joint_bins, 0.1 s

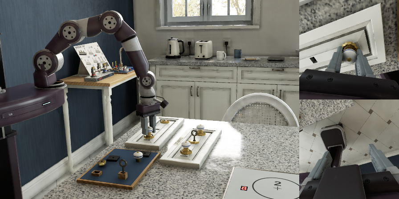R joints 30 -4 11 127 0 46 -30, 288 -318 286, 0 0 -100, 0 -100 0, 94. L joints 28 43 22 92 -1 23 134, 416 381 50, -1 1 -100, -33 -94 0, 33. Torso joints 788. Base. Camera 1188 -900 551, -50 84 -24, 86 50 -3

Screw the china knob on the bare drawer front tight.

128 127 129 127 128 128 128 255 128 129 126 130 128 127 82 72 128 128 128 128
